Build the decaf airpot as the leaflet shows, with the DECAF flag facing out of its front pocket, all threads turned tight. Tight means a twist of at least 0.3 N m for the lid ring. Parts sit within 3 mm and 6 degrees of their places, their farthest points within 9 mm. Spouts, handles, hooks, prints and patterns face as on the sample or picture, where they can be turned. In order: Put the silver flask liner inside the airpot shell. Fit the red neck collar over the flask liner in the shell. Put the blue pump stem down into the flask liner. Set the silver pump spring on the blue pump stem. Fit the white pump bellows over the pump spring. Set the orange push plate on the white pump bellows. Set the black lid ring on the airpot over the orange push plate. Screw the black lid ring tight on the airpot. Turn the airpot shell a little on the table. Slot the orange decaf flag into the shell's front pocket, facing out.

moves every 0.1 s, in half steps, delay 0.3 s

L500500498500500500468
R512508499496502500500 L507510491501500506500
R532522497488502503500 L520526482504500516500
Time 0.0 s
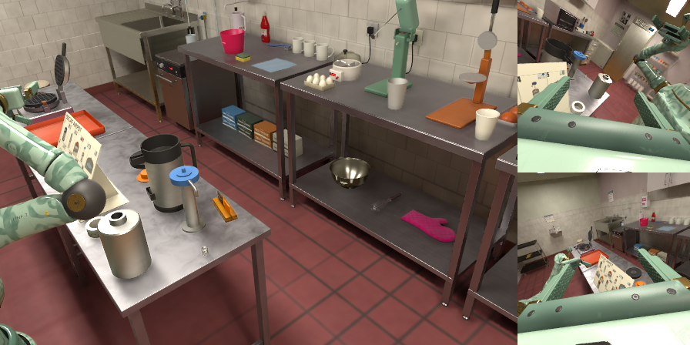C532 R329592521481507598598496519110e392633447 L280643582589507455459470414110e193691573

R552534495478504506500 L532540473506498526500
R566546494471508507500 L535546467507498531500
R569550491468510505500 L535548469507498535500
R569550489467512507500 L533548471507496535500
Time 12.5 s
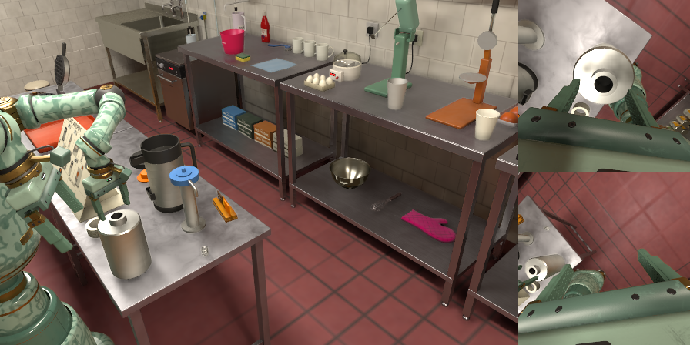C532 R404624410532594506519500402110e332606370 L381684502500600500441500420078e371623574

hold
hold
L498498500500500500461
hold
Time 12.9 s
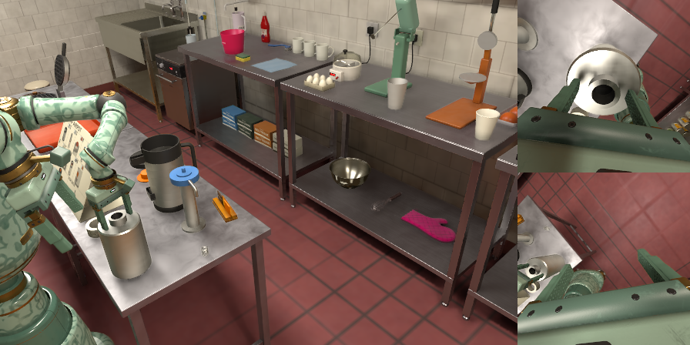C532 R404624410532594506519500402110e332606370 L381692502500600500441500419078e371628573

hold
hold
hold
hold
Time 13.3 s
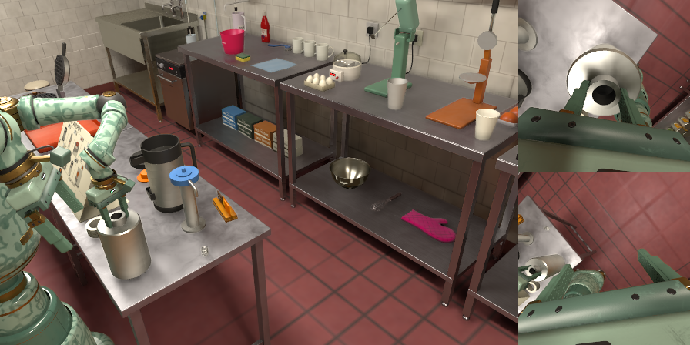C532 R404624410532594506519500402110e332606370 L380692502500600500441500419050e371628573

L500476502
L500452504500498498500
L502428516500490498500
L503414532500484500500
L506410546500480500500
L509412555500476500500
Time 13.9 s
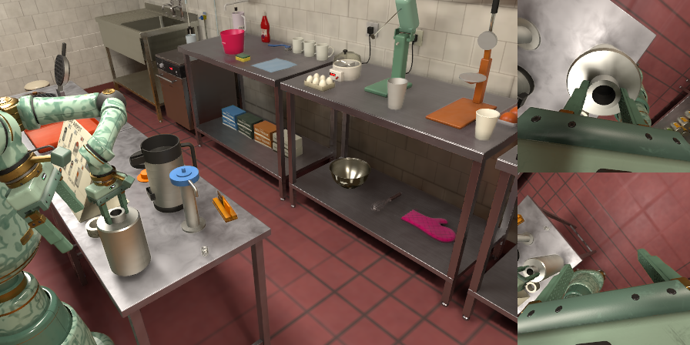C532 R404624410532594506519500402110e332606370 L381687502500600500441500419050e371625574

L510412559500474500500
L511412557500472498500
L511412557498472498500
L511412557498470500500
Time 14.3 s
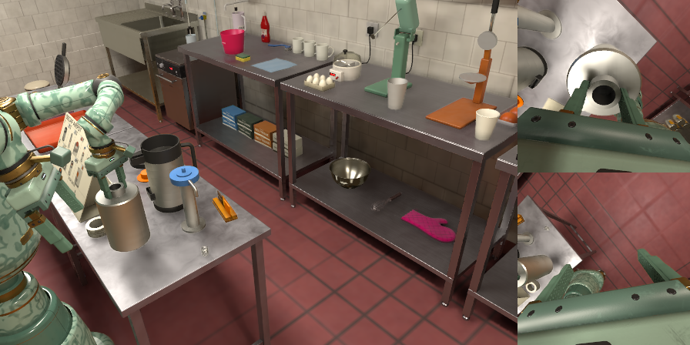C532 R404624410532594507519500402110e332606370 L382669511499600500454500411050e368614582

L512412559500470500500
L512412559500470498500
L512414561500470498500
L510418565498470498500
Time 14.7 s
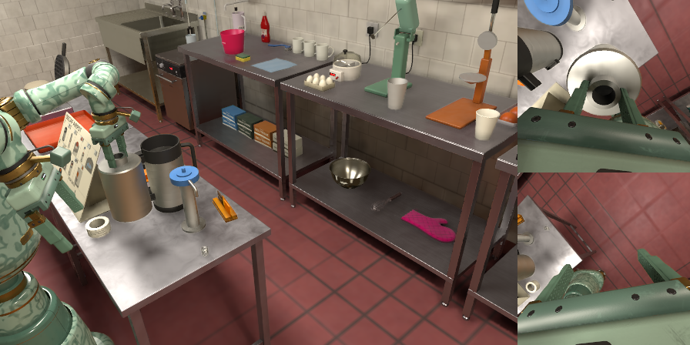C532 R404624410532594507519500402110e332606370 L385651524499600500474500404050e361605592

L507424572498470498500
L505428578500470500500
L504436584500470500500
L502446588500472498500
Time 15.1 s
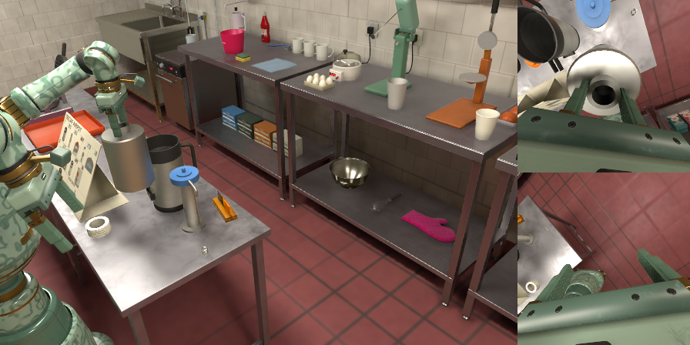C532 R404624410532594507519500402110e332606370 L388633538500600500496500400050e353595599

L499462595498474498500
L495476599498474498500
L491492599500474498500
L491504593500478500500
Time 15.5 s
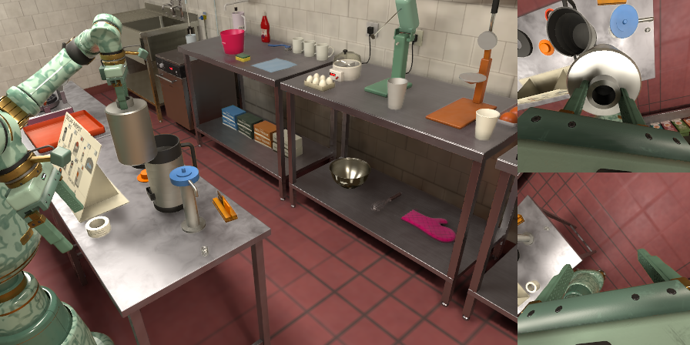C532 R404624410532594507519500402110e332606370 L389620555499600501517501402050e344589606

L491510571500484500500
L493512549500488500500
L494506525
hold
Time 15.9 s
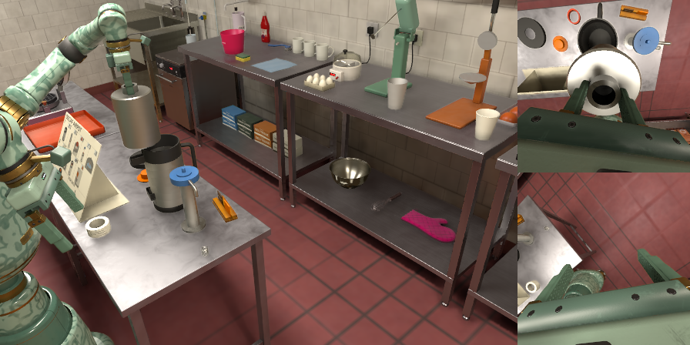C532 R404624410532594507519500402110e332606370 L388618577500600500535500406050e333591615

hold
hold
L519498508
L542500516
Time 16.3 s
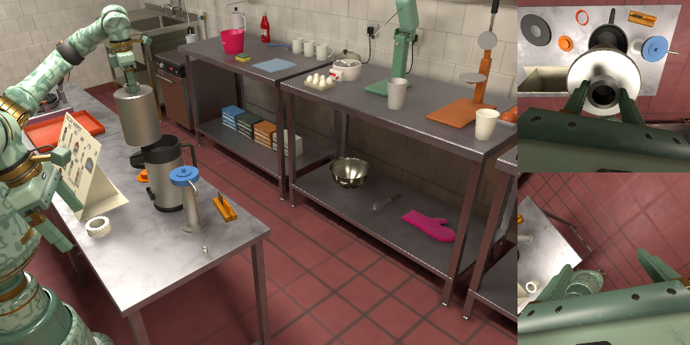C532 R404624410532594506519500402110e332606370 L387620583500600500540500408050e330593618

L550504517
L548506516
L531516511
L513526505
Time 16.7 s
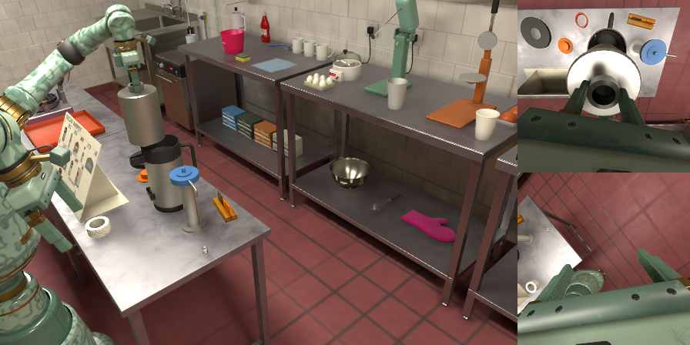C532 R404624410532594506519500402110e332606370 L392621585499600500540500408050e332593616

L502530502
L498528500
L498516500
hold
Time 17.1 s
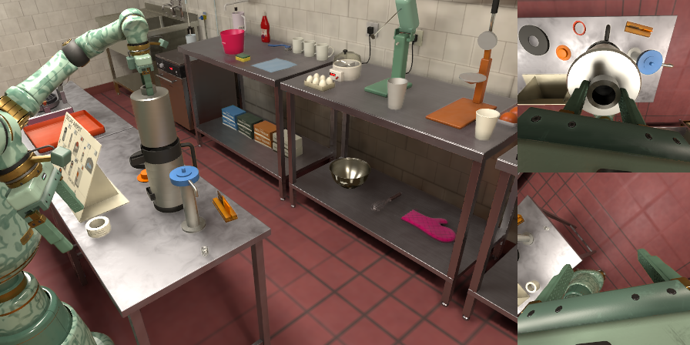C532 R404624410532594506519500402110e332606370 L399625587500600500540500408050e336594614

hold
hold
hold
L498498498
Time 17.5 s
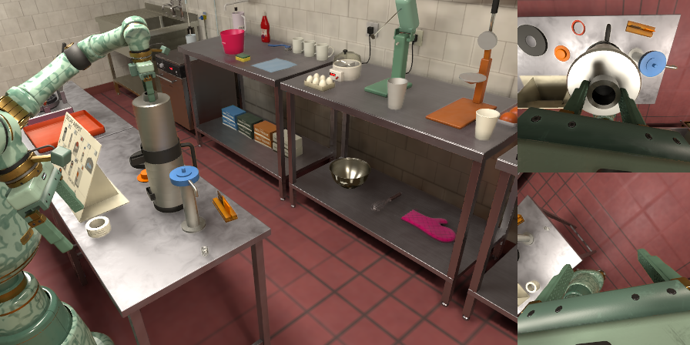C532 R404624410532594506519500402110e332606370 L399630587500600500540500408050e336597616

L498516498
L498540500
L498562500
L498574500
L498580500502500502500
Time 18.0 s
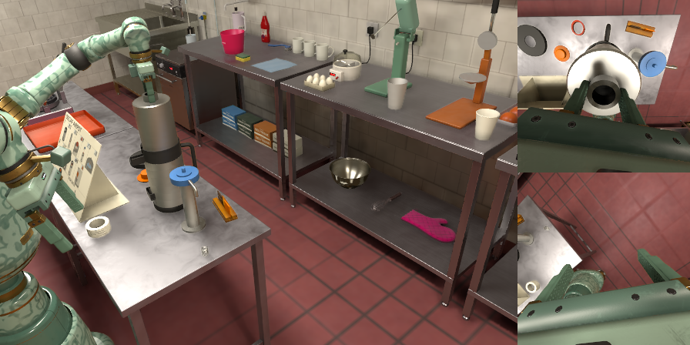C532 R404624410532594506519500402110e332606370 L399632587500600500540500408050e336598616

L498582500
L498582500500500500500
L498580500
L498580500
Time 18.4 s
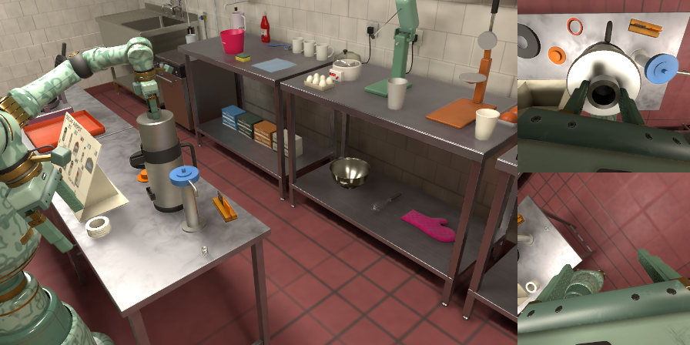C532 R404624410532594506519500402110e332606370 L399648587500600501540500408050e335607619

L500580500502500500500
L500580500
L498576500
L498560500500500500500
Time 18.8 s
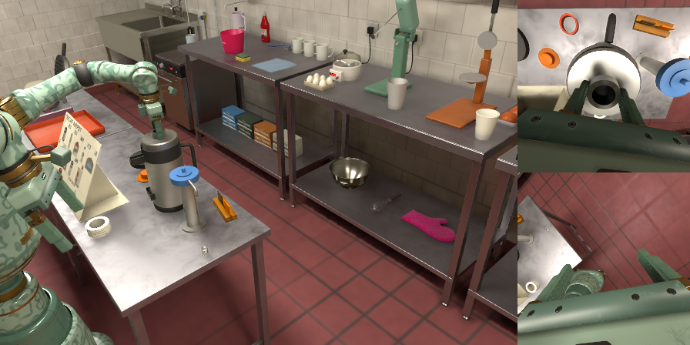C532 R404624410532594506519500402110e332606370 L399667588500600500540500408050e335615621

L498542500
L498518500
hold
L498494498
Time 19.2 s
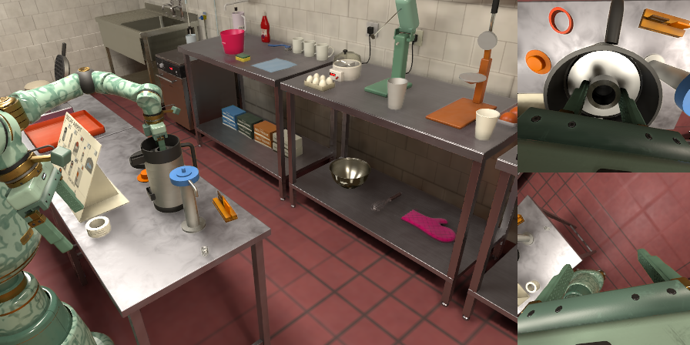C532 R404624410532594506519500402110e332606370 L399685587501600500540500409050e335621622

hold
hold
L498498498500500502500
L496500498
L496504498
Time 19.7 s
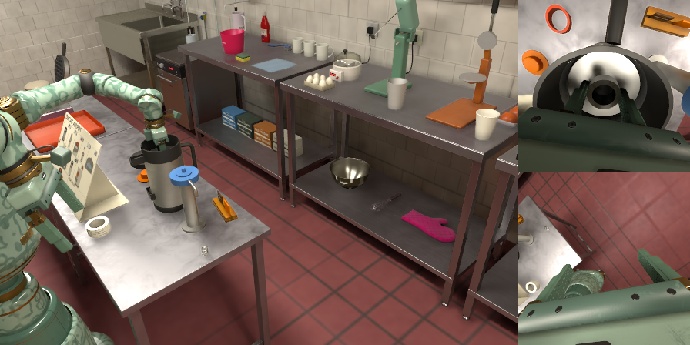C532 R404624410532594506519500402110e332606370 L399688587501600501540500408050e336622621

L496508500
L498510500
L498506500
hold
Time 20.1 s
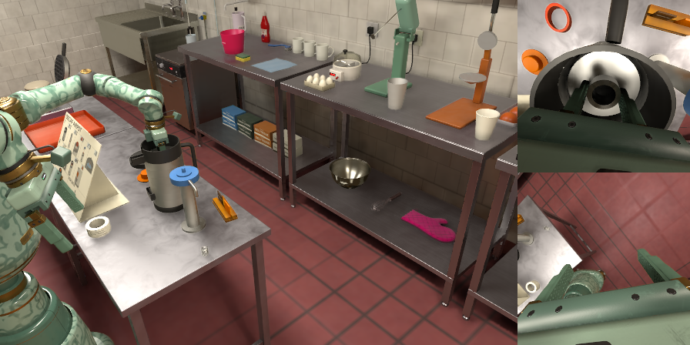C532 R404624410532594506519500402110e332606370 L399688587500600501540501408050e336623621

L500502500500500502500
hold
hold
L498502498500500500516
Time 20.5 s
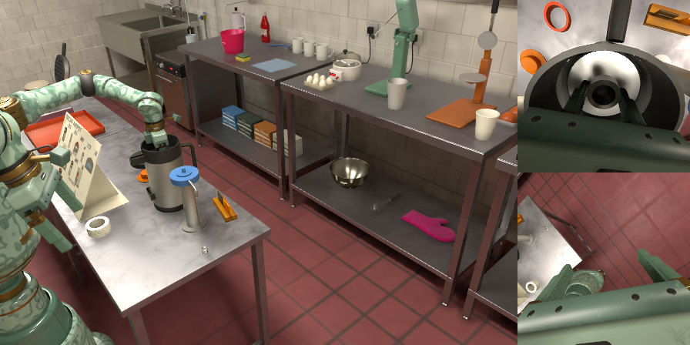C532 R404624410532594506519500402110e332606370 L399690587500600501540501409050e336623621

L498500500
hold
hold
hold
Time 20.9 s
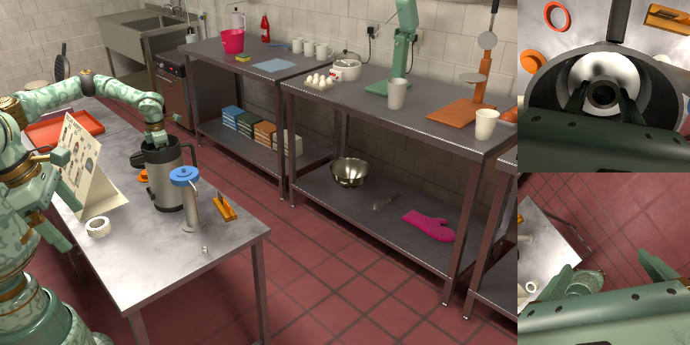C532 R404624410532594506519500402110e332606370 L399690587500600501541501409054e336623621

hold
hold
L498478498
L498454498
L498430500
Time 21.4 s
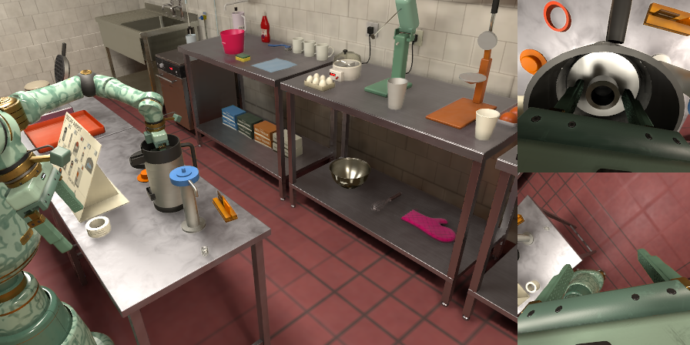C532 R404624410532594506519500402110e332606370 L399690587500600501540501409066e336623621

L498412502
L498408504
L499416510498500502522
L501434528
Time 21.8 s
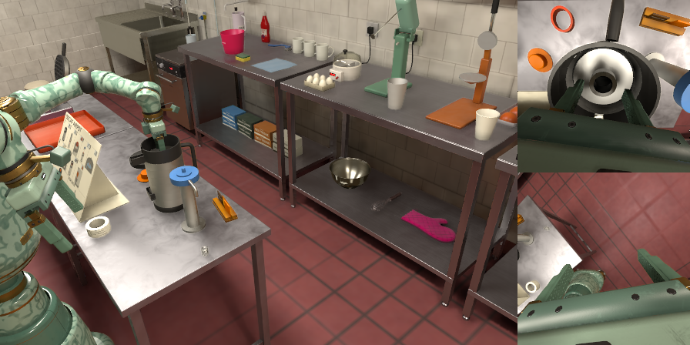C532 R404624410532594506519500402110e332606370 L399679587500600501540501408066e335620622

L505454552
L515478575
L526500588502498500500
L537522589506488495500
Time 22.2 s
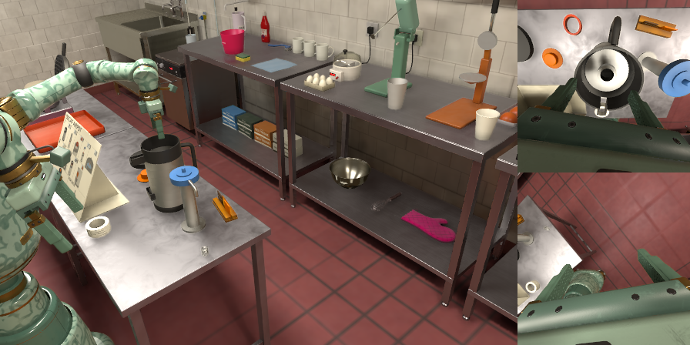C532 R404624410532594507519500402110e332606370 L399662592499600500540500408088e334614622

L542538582509478491500
L537552571511472487500
L528564562513470485500
L513576551510470483500
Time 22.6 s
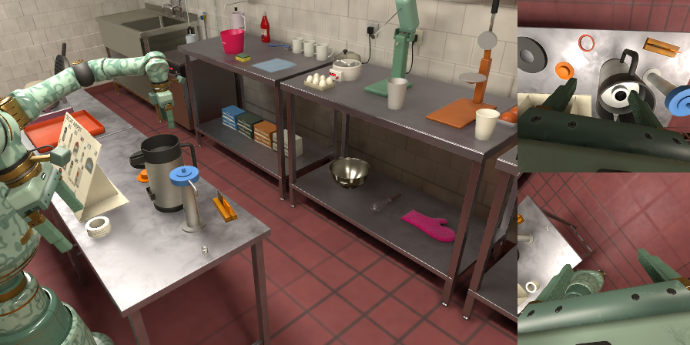C532 R404624410532594506519500402110e332606370 L406664610501600502546501411088e334614622

L500584542510472483500e477528514
L487590533509476485500
L478594526505484489500
L474596523501492494500
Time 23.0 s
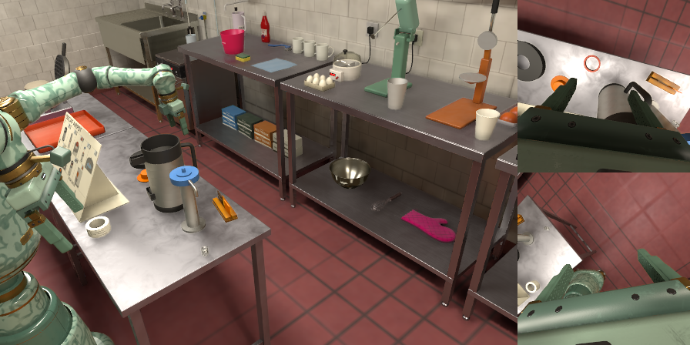C532 R404624410532594507519500402110e332606370 L411679623510599510564501423088e333620623

L474596519
L479594514
L485588511
L493570509
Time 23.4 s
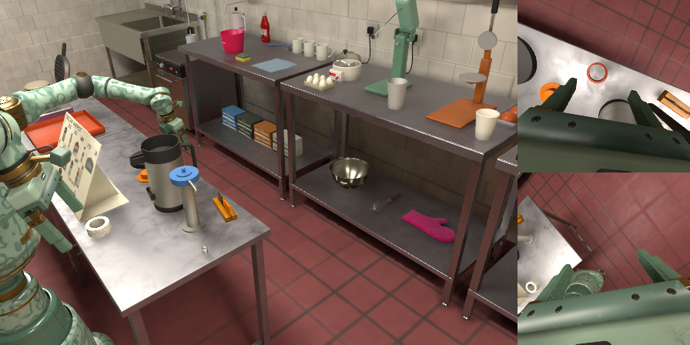C532 R404624410532594507519500402110e332606370 L406699629515598515572500431088e328626625

L498548504
L500524502
hold
hold
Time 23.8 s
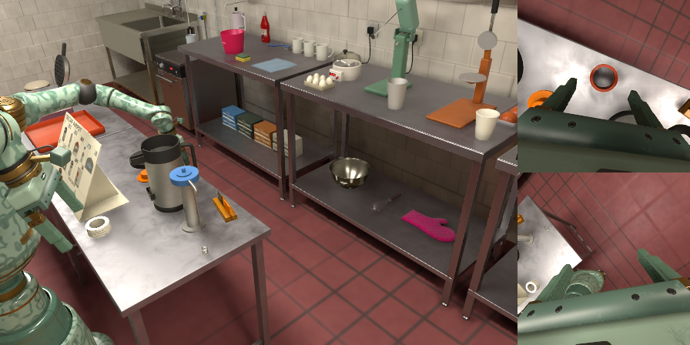C532 R404624410532594506519500402110e332606370 L403717631515598514572499431088e329632624

hold
L502522498
L506546497
L508552501
L506548501
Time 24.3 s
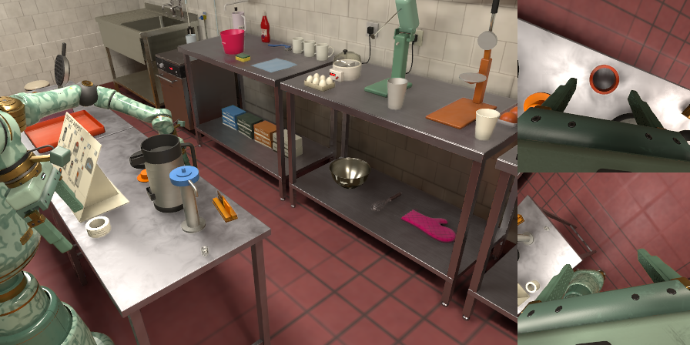C532 R404624410532594506519500402110e332606370 L403719631515598514572499431088e330634624

L502544504
L500538504
L500522502
L500506500
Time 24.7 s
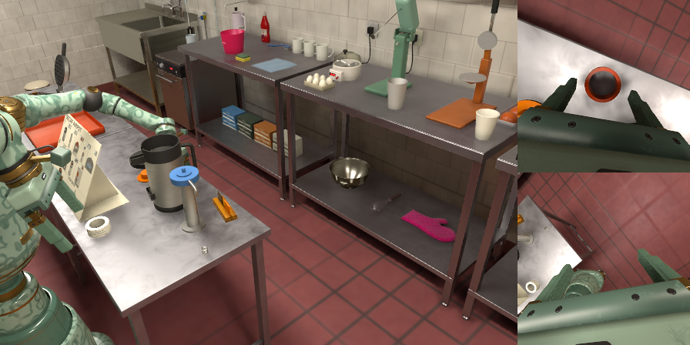C532 R404624410532594506519500402110e332606370 L405730631515598514572499431088e334639620

hold
L500498500500500500465
L500500500
hold
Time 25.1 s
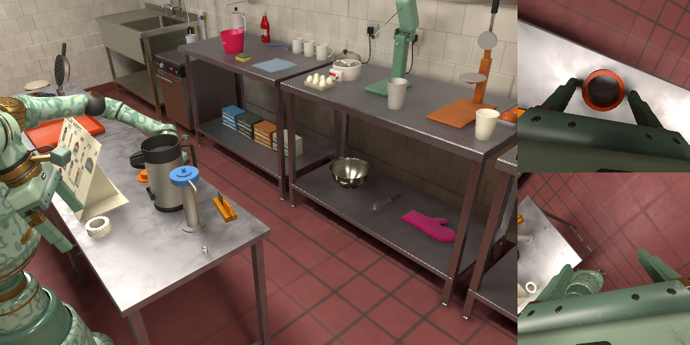C532 R404624410532594506519500402110e332606370 L405735632515598514572499431088e336642619

hold
hold
hold
L498476500
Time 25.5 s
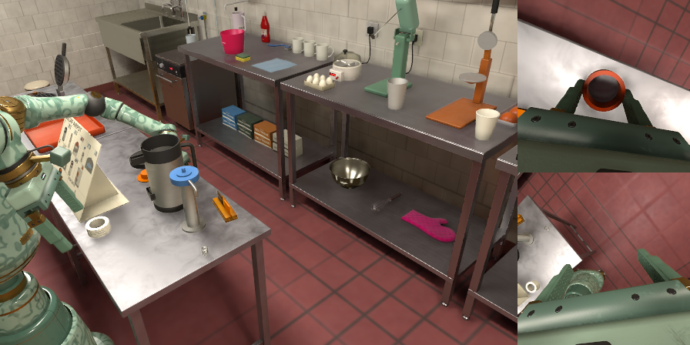C532 R404624410532594506519500402110e332606370 L405735632515598514572499431064e336642618

L498450500e491466515
L502426498
L502410496
L501402494500502502500
L505400491500506502500
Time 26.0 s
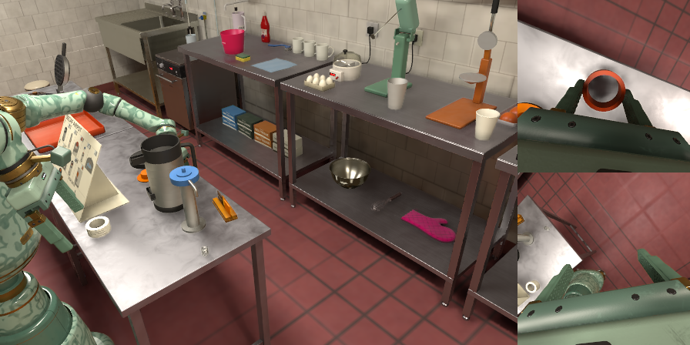C532 R404624410532594506519500402110e332606370 L405728632515598515572499431064e335639620

L509398489500510502500
L511398485500512500500
L510400481500514500500
L512402477500516502500
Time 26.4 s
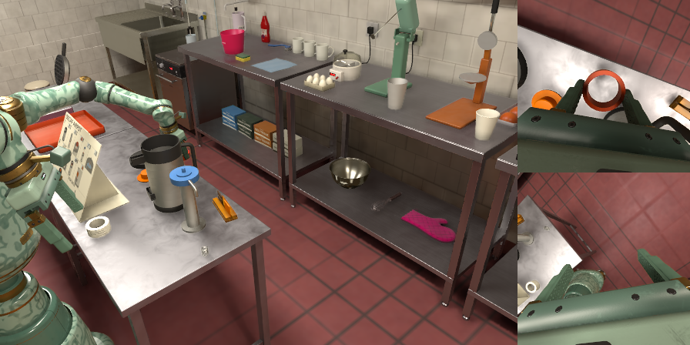C532 R404624410532594506519500402110e332606370 L406707630515598514570500428064e330630624

L511404471500516502500
L513406463500516500500
L508410455500518500500
L503414445500518500500
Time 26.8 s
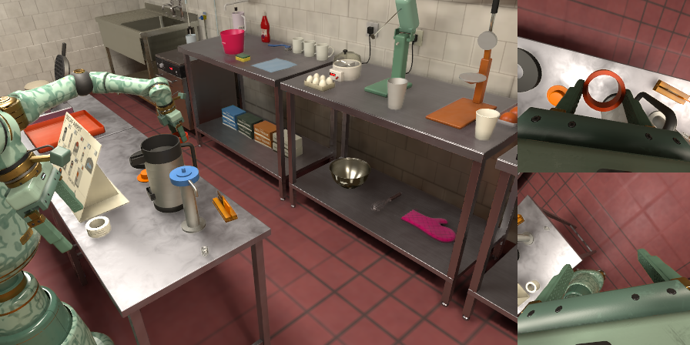C532 R404624410532594506519500402110e332606370 L409685625516598513561500421064e328623625

L494424434500516500500
L483436425500516502500
L470454418500514502500e496480498
L462474413498512500500e492486501
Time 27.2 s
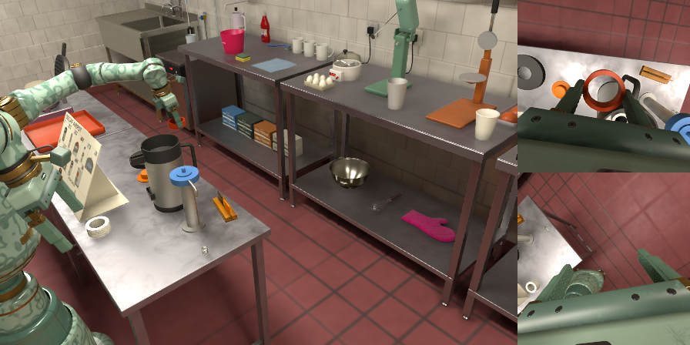C532 R404624410532594506519500402110e332606370 L410665615518598511550500413064e329618625

L460500417498508500500
L465524429
L477544450498502500500
L487562471
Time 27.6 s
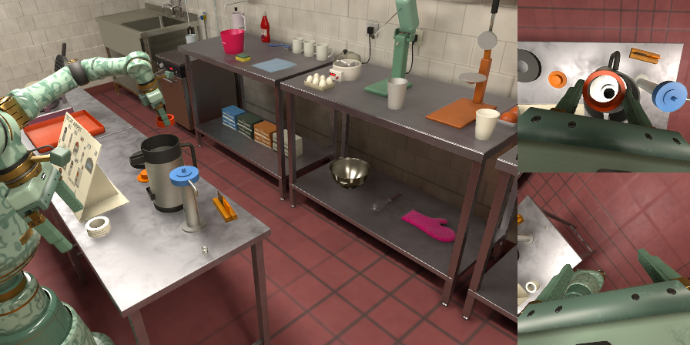C532 R404625410532594506519500402110e332606370 L403657597519598509541500409064e329614624

L495568488
L500566498
L500558500500500500500
L498546500
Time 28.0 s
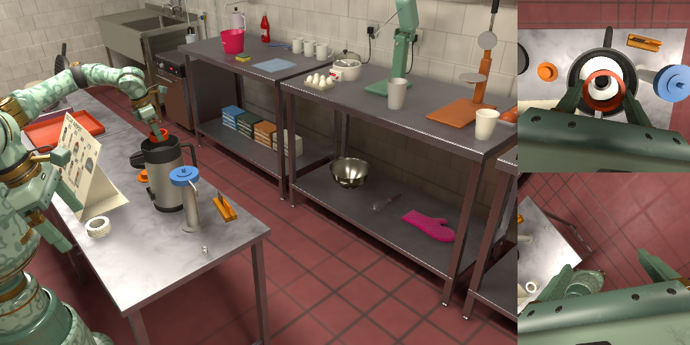C532 R404624410532594506519500402110e332606370 L399668587519598509540500408064e329616624

L498524500
hold
hold
hold
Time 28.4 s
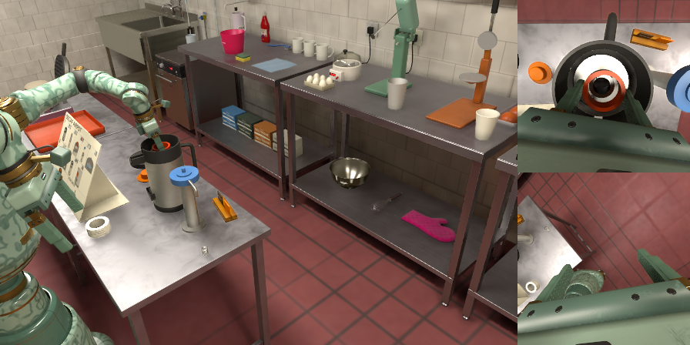C532 R404624410532594506519500402110e332606370 L399679587519598508540500408064e330621625

L498502500
L496504500
L496506500
L498508500
L498510500
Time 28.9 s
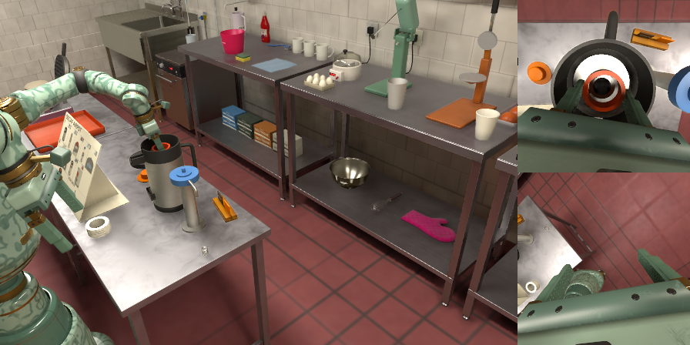C532 R404624410532594506519500402110e332606370 L399680587519598508540500408064e329621625

L498510500
L498510500
L500510500
L500512500
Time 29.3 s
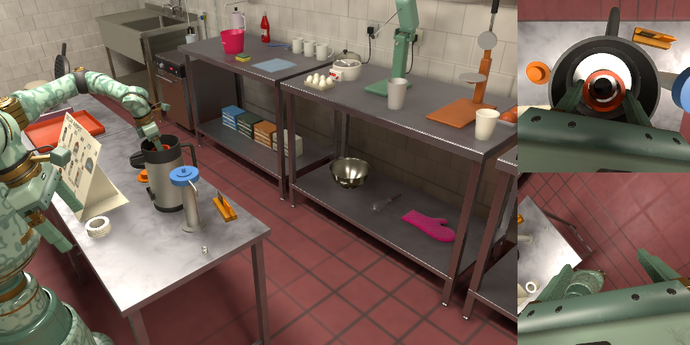C532 R404624410532594506519500402110e332606370 L398682587519598508540500408064e329622625

L500512500
L498512500
L498516500
L498520500
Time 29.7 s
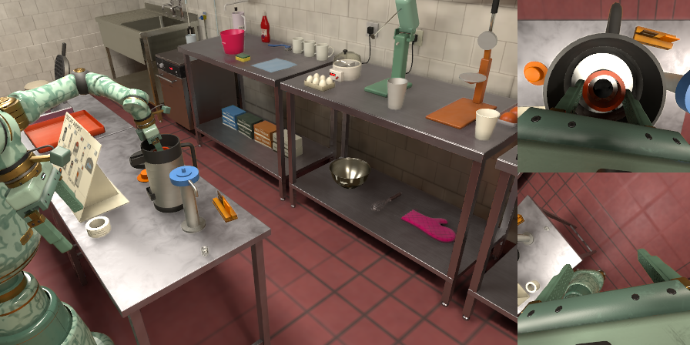C532 R404624410532594506519500402110e332606370 L399684587519598508540500408064e329622625

L498522500
L498526500
L498530500
L500498500
